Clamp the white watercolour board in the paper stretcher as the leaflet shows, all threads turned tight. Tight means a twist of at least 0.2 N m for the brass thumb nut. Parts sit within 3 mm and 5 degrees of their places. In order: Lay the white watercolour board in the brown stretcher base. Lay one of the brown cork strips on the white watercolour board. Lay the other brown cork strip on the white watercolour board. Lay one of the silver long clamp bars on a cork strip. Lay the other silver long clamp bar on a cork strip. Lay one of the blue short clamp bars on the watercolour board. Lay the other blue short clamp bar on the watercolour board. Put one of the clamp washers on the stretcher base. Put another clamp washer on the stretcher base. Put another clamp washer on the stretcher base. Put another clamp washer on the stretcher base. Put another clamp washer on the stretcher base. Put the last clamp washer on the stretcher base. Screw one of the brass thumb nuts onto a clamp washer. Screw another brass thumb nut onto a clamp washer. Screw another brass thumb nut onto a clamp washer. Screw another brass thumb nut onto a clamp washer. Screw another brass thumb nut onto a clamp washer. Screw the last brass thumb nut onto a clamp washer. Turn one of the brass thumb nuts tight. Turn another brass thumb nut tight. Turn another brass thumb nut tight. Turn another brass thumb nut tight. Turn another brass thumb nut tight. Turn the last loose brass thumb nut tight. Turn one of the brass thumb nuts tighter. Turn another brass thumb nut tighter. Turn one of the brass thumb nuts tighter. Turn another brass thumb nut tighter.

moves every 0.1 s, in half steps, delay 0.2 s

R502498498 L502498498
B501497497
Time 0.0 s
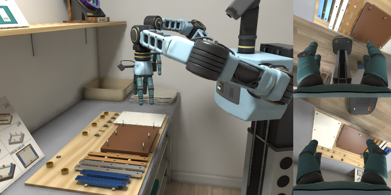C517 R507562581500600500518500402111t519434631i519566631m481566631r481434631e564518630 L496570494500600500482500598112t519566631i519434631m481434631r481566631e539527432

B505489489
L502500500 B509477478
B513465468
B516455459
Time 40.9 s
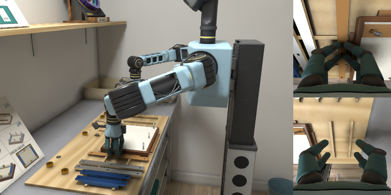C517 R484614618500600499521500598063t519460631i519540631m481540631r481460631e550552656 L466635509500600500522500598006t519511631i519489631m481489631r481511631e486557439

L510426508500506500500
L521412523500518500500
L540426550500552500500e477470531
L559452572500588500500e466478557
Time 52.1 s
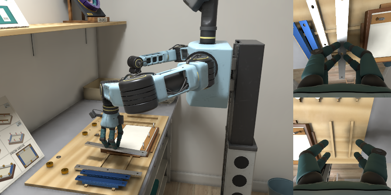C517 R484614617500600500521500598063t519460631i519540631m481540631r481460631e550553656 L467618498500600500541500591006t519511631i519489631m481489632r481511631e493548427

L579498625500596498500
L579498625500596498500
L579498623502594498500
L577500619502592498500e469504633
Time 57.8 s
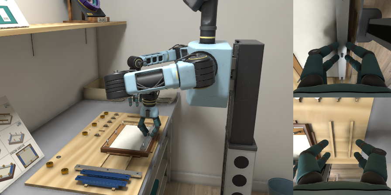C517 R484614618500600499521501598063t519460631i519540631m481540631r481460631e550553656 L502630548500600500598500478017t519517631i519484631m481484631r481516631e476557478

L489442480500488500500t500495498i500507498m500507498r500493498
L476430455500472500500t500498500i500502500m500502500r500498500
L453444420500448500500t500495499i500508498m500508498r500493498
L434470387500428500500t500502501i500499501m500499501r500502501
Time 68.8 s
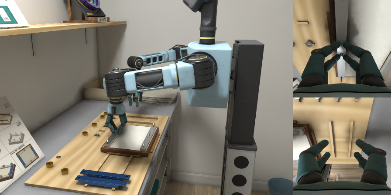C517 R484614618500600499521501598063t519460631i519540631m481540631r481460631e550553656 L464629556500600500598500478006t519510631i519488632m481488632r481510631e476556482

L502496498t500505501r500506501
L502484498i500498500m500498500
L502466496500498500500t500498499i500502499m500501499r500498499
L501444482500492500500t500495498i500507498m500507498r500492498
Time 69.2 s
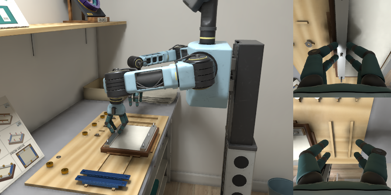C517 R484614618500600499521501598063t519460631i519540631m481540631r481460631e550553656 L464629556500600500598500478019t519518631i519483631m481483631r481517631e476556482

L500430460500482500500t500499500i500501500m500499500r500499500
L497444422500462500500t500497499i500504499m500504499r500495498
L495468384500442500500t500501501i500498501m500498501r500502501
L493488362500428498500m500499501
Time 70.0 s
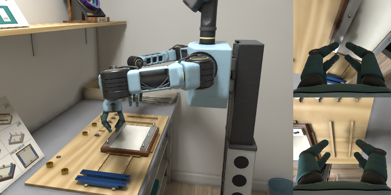C517 R484614618500600499521501598063t519460631i519540631m481540631r481460631e550553656 L462617529500600501596500527014t519515631i519485631m481485631r481515631e476549458

L494502352498424500500
L494500352498424498500
L494500352498424498500
L494500354498424498500
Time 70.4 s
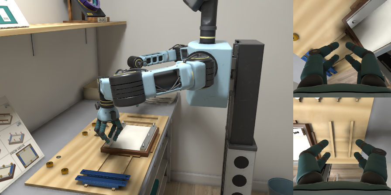C517 R484614618500600499521501598063t519460631i519540631m481540631r481460631e550553656 L461617504499600501575500567014t519515631i519485631m481484631r481516631e486547435

L495504360498426500500
L497516384498438500500
L497532412498452500500
L498546446498472500500
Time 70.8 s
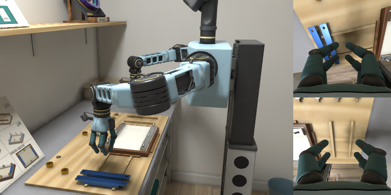C517 R484614617500600499521501598063t519460631i519540631m481540631r481460631e550553656 L459618479500600501538499593014t519515631i519485631m481484631r481516631e502547419

L499552472
L500542490
L502526498
hold
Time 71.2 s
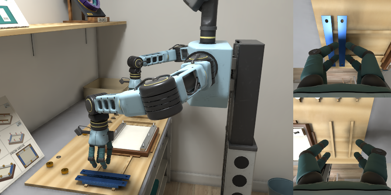C517 R484614617500600500521500598063t519460631i519540631m481540631r481460631e550553656 L459625470500600500522500598014t519515631i519485631m481484631r481516631e508548415

hold
L502500500
hold
hold
hold
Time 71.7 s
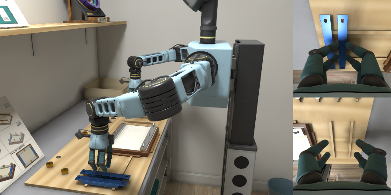C517 R484614617500600500521500598063t519460631i519540631m481540631r481460631e550553656 L459628470500600500522500598014t519515631i519485631m481484631r481516631e508549416

hold
hold
hold
L502498502
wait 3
L502506500
L502514500500498500500
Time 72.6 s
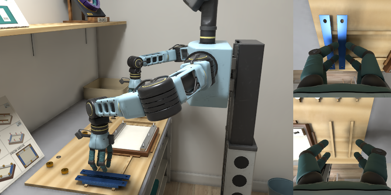C517 R484614617500600500521500598063t519460631i519540631m481540631r481460631e550553656 L459628470500600500522500598014t519515631i519485631m481484631r481516631e508549416

L502522502
L502522502
L502518500
L502512500t500495500i500505500m500505500r500495500
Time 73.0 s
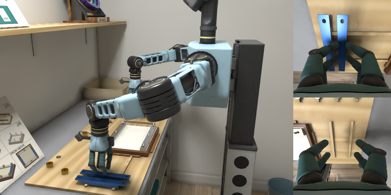C517 R484614617500600500521500598063t519460631i519540631m481540631r481460631e550553656 L459630470500600500521500598014t519515631i519485631m481484631r481516631e507549416

L502506500
L502504500t500495500i500505500m500505500r500495500
Lt500495500i500505500m500505500r500495500
Lt500495500i500499500m500501500r500495500
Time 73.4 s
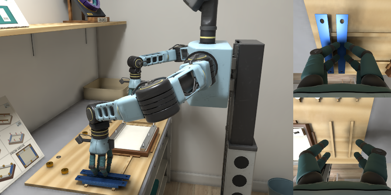C517 R484614617500600500521500598063t519460631i519540631m481540631r481460631e550553656 L459632470500600500521500598008t519512631i519488631m481488631r481512631e506550417

Lt500499499i500502499m500502499r500499499
Lt500493496i500512495m500512495r500490495
Lt500487493i500521490m500521490r500482490
L502502498t500483491i500527486m500527486r500475486
L502496498
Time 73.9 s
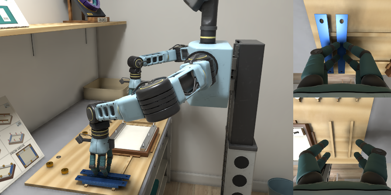C517 R484614618500600500521500598063t519460631i519540631m481540631r481460631e550553656 L459632470500600500521500598006t519510631i519488631m481488631r481510631e506550417

L502486498
L502472498
L504454502i500527485m500527485
L507436518
L513424539e488480506
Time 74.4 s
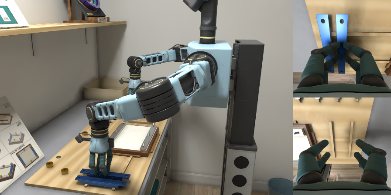C517 R484614617500600500521500598063t519460631i519540631m481540631r481460631e550553656 L459631470500600500521500598006t519510631i519488632m481488632r481510631e507550416

L521436577
L532462609
L539486632
L541494640
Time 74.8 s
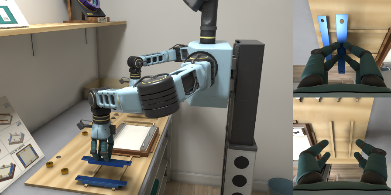C517 R484614617500600500521500598063t519460631i519540631m481540631r481460631e550553656 L460619476499600500521500598006t519510631i519488632m481488632r481510631e506547417

L541498640e414504589
L541498640
L541498634
L539500626
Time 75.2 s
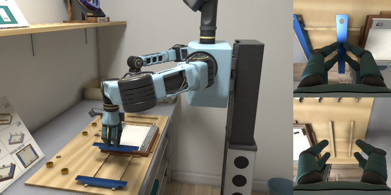C517 R484614618500600500521500598063t519460631i519540631m481540631r481460631e550553656 L467617500500600499521501598006t519510631i519488632m481488632r481510631e492548429

L530510599
L521520569
L513522537
L506518512
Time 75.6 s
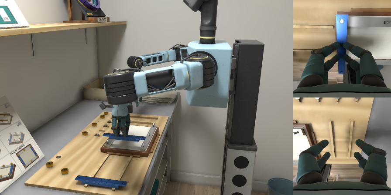C517 R484614618500600500521500598063t519460631i519540631m481540631r481460631e550553656 L473618522500600499521501598006t519510631i519488632m481488632r481510631e480550447

hold
hold
L502500498
hold
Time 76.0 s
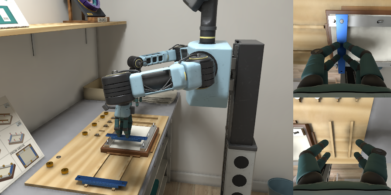C517 R484614618500600500521500598063t519460631i519540631m481540631r481460631e550553656 L474621527500600500521500598006t519510631i519488632m481488632r481510631e479552452

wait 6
L500496494498500500500
L498496488496500498500
L497496482
L495498480496500498500
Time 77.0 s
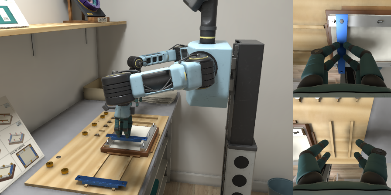C517 R484614618500600500521500598063t519460631i519540631m481540631r481460631e550553656 L474621526500600500521500598006t519510631i519488632m481488632r481510631e479552451

L497500482496500498500
L497500486494500498500
L498502492494500498500
L500502496494502498500
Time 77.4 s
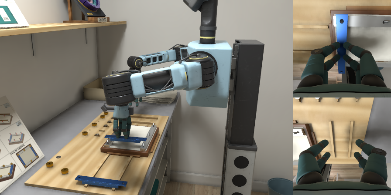C517 R484614618500600500521500598063t519460631i519540631m481540631r481460631e550553656 L473621523501600497521502598006t519510631i519488632m481488632r481510631e479551450

L502508498
L502512498
L502516498
L500520498
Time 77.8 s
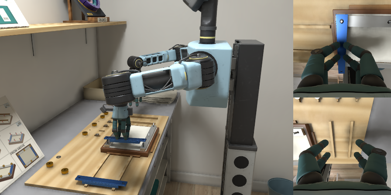C517 R484614618500600500521500598063t519460631i519540631m481540631r481460631e550553656 L473622522503600494522505597006t519510631i519488632m481488632r481510631e479552451

L500520498
L502520498502500502500
L502514496508498504500
L504508494512498504500
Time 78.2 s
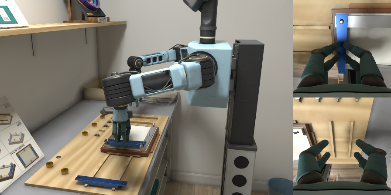C517 R484614618500600500521500598063t519460631i519540631m481540631r481460631e550553656 L473626522503600494522506597006t519510631i519488632m481488632r481510631e479553452

L504502494512500504500
L502500496
hold
hold
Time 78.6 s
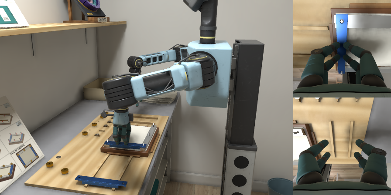C517 R484614618500600499521501598063t519460631i519540631m481540631r481460631e550553656 L473628522501600499521501598006t519510631i519488632m481488632r481510631e480554449

hold
hold
hold
hold
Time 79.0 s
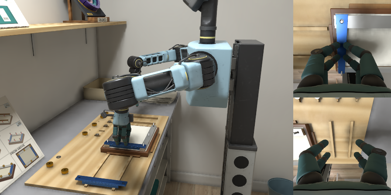C517 R484614618500600500521500598063t519460631i519540631m481540631r481460631e550553656 L473628522500600500522500598006t519510631i519488632m481488632r481510631e480554448

L502500498m500526485
Lt500488494i500520490m500520490r500482491
Lt500499498i500506496m500506496r500496497
L502500500t500506500i500496499m500496499r500506500
Lt500507500i500494500m500494500r500507500
L502496498t500507501i500493501m500493501r500508501
L502484498t500503501i500496501m500496501r500504501
L500468494t500499500i500501500m500501500r500499500
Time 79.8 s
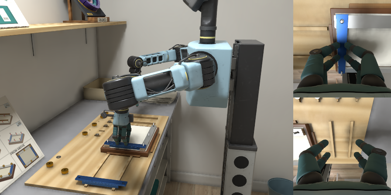C517 R484614618500600500521500598063t519460631i519540631m481540631r481460631e550553656 L473628522500600500522500598012t519515631i519486630m481486630r481514631e480554448

L497448478t500495499i500507498m500508498r500492498
L490438454t500499500i500501500m500501500r500499500
L479450415t500499500r500501500
L471474383t500501501i500498501m500498501r500502501e558472402
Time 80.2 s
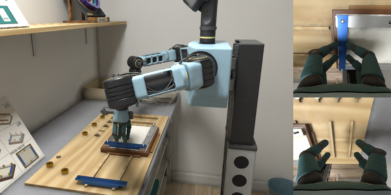C517 R484614618500600499521501598063t519460631i519540631m481540631r481460631e550553656 L473624521500600500522500598015t519516631i519484631m481485631r481515631e481552446

L465492361
L464500354
L464500354
L464500354
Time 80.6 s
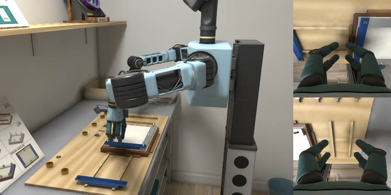C517 R484614618500600499521501598063t519460631i519540631m481540631r481460631e550553656 L468617503500600501522499598015t519516632i519484631m481485631r481516631e490548431

L466500357
L467502365
L470514385
L477530411
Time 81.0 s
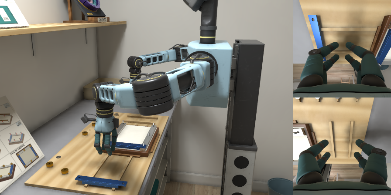C517 R484614617500600499521501598063t519460631i519540631m481540631r481460631e550553656 L461617478500600501522499598015t519516632i519484631m481485631r481516631e505546417

L486546445
L495554474
L498542492
L502526498
